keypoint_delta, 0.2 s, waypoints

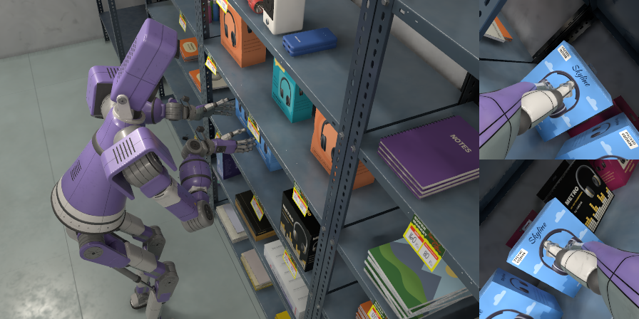R -25 1341 1494, 31 19 93, 92 20 -35, 33, tips 68 88 87, 32 131 108, 6 140 114, -21 132 110. L -57 1341 1590, 89 19 -42, -38 -20 -90, 33, tips 69 -88 86, 32 -131 108, 6 -140 114, -21 -132 109. Base. Camera 1467, 0 71 71, 100 0 0

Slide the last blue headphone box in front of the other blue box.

R519501458510501497501499498t500500500m500500501r500500500 L521500454501501502499499494t500500500i500500500m500500501r500500500
